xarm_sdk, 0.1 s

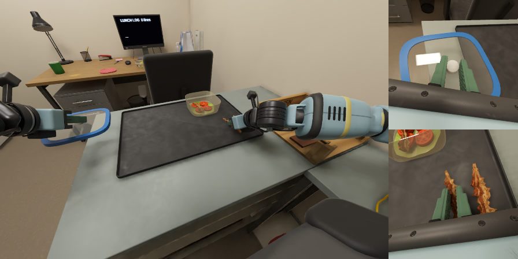R 600 -354 19, 74 -1 -67, -2 -100 0, 13. L 680 191 131, 74 -31 -59, -38 -92 0, 22. Base. Head -22 41. Camera 240 -31 374, 70 -28 -66, -37 -93 0
right.set_servo_cartesian([600.0, -353.7, 19.5, -180.0, -47.9, -0.9])
right.set_gripper_position(97)
left.set_servo_cartesian([680.3, 190.8, 131.0, 179.6, -53.7, -22.2])
left.set_gripper_position(171)
base.move(0.0, 0.0, 0.0)
head.move(-21.6, 41.1)

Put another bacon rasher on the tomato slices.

right.set_servo_cartesian([599.8, -353.8, 18.3, -179.9, -47.8, -1.0])
right.set_gripper_position(50)
left.set_servo_cartesian([680.4, 190.5, 131.0, 179.6, -53.7, -22.2])
left.set_gripper_position(107)
base.move(0.0, 0.1, 0.0)
